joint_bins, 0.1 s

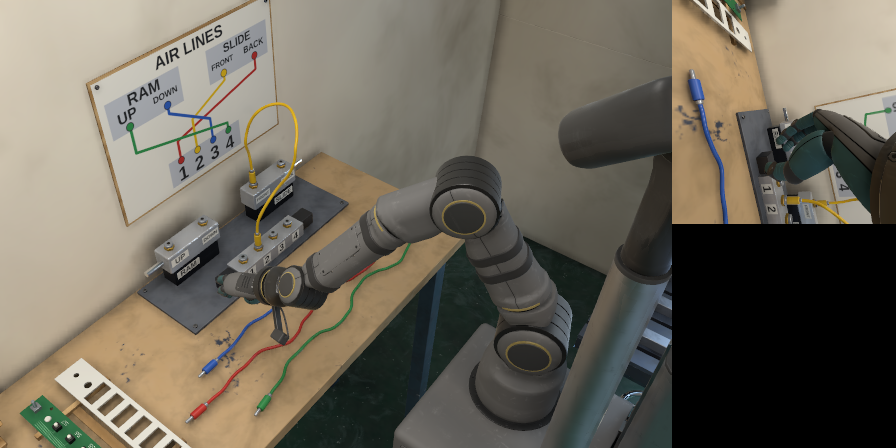R joints -19 22 8 118 60 -29 -75, 540 150 949, 39 -33 -86, 88 40 25, 28, tips 13 19 104, 18 60 105, 3 60 106. Torso joints 558. Base. Camera -116 695 1900, 46 -57 -68, -78 -62 0

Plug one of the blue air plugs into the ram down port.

131 135 135 118 159 128 115 88 128 128 128 128 128 128 128 128 128 128 128 128 128
